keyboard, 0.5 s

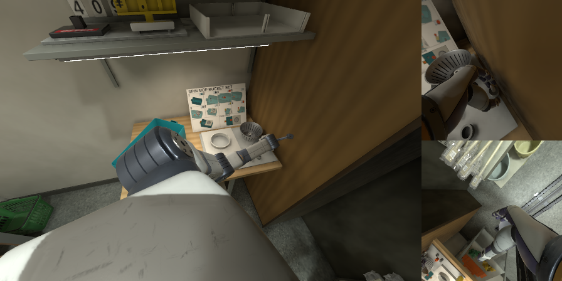R 378 539 -248, -11 40 91, 39 86 -33, 96, tips 15 -12 123, 21 106 124, 4 106 125, -13 107 122, -28 104 102. L 387 709 563, 42 91 3, 6 0 -100, 33, tips 15 -23 125, 23 -70 126, 6 -71 126, -10 -41 66, -21 -39 59. Base. Head 62 49. Camera 753, 0 76 65, 100 0 0

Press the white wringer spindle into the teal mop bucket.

L> x26 thumb 0 -7 0 index 0 9 0 middle 0 10 0
